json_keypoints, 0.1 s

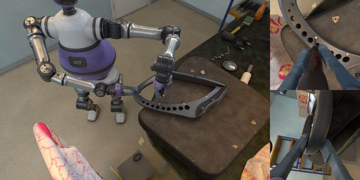R 337 400 132, -5 100 -4, -1 -4 -100, 24. L 425 541 252, 0 0 -100, -77 64 0, 16. Camera 941 490 983, -58 -9 -81, -11 99 -3
{"right": {"points": [343.6, 280.7, 137.2, 337.6, 401.3, 154.7, 337.3, 399.5, 110.3]}, "left": {"points": [424.8, 541.5, 372.4, 410.9, 552.6, 252.3, 438.7, 529.5, 252.4]}}

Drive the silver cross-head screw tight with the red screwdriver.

{"right": {"points": [343.8, 280.7, 136.0, 337.5, 400.8, 141.5, 337.5, 400.0, 121.5]}, "left": {"points": [425.9, 541.8, 372.4, 416.4, 543.9, 252.4, 435.8, 539.0, 252.4]}}
